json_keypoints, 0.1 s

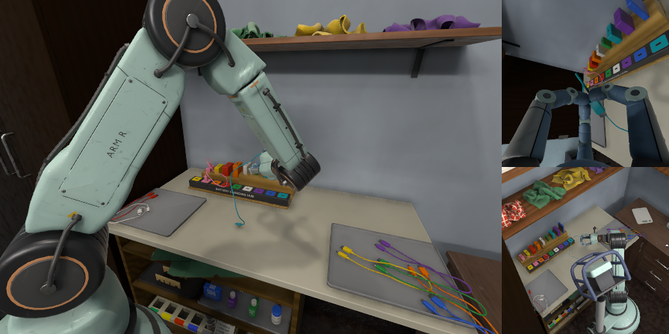R 521 -130 268, 74 60 -28, -31 -6 -95, 3, tips 0 -2 132, 13 6 132, -11 6 131. Base. Camera -144 -360 551, 85 35 -40, 38 -93 0
{"arm": {"points": [431.2, -202.7, 301.5, 524.2, -129.4, 278.7, 516.9, -130.9, 256.5], "thumb": [0.0, -2.0, 132.2], "index": [13.2, 6.5, 132.1], "middle": [-11.1, 5.5, 131.2]}, "base": [0.0, 0.0, 0.000]}

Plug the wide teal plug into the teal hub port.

{"arm": {"points": [465.6, -196.9, 261.4, 568.8, -138.2, 241.0, 563.7, -139.8, 221.2], "thumb": [0.0, 0.6, 129.9], "index": [7.3, 4.3, 129.1], "middle": [-8.1, 4.7, 129.0]}, "base": [0.0, -0.1, 0.000]}
